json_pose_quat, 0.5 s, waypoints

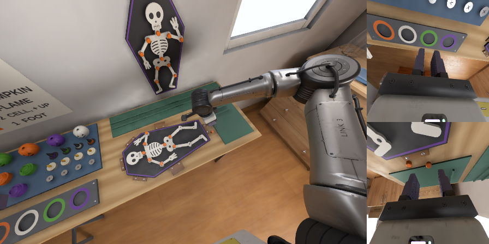R 473 -243 64, 0 -38 -92, 100 1 -1, 44. L 358 480 179, 0 0 -100, 9 -100 0, 18. Camera 222 -22 583, 46 -16 -87, -32 -95 0
{"right": {"position": [0.473, -0.243, 0.064], "rotation": [0.136, 0.690, 0.697, -0.140], "gripper": 0.044}, "left": {"position": [0.358, 0.480, 0.179], "rotation": [0.001, 0.999, 0.047, 0.000], "gripper": 0.018}}

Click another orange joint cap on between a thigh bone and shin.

{"right": {"position": [0.476, -0.263, 0.051], "rotation": [0.160, 0.652, 0.727, -0.145]}, "left": {"position": [0.358, 0.481, 0.179], "rotation": [0.001, 0.999, 0.042, 0.000]}}
